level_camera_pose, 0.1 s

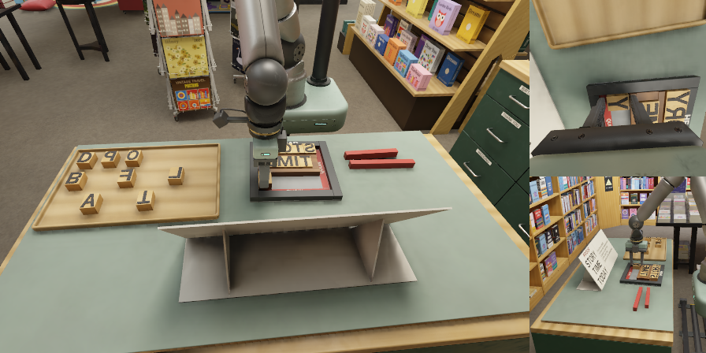R 7 451 470, 0 100 0, -4 0 100, 45. Camera 498, 1 70 72, 100 -2 0
R502613368500600500496500600045

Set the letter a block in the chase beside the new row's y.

R501610367
